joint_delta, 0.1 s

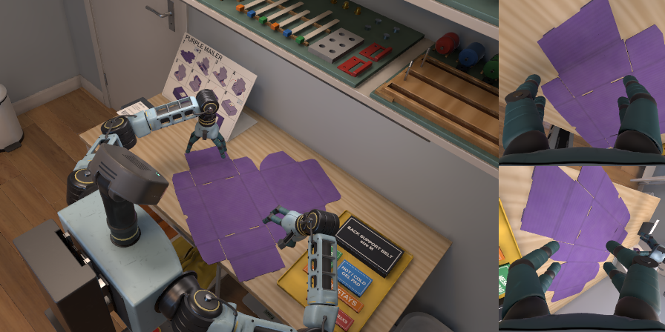R joints 60 54 -49 106 -78 81 128, 473 -131 949, 4 61 -79, -15 78 60, 65, tips 19 -39 131, 19 42 131, -19 42 131, -19 -42 131. L joints 75 45 -63 74 -105 102 -26, 561 310 889, -1 -1 -100, 63 -77 0, 112, tips 19 66 131, 19 -66 131, -19 -66 131, -19 66 131. Torso joints 612. Base. Camera -184 -556 2031, 52 45 -73, 72 -69 8

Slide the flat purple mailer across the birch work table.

R425408549329597404284482t500507500i500490500m500490500r500510500 L508468498366466467601500 B500500500
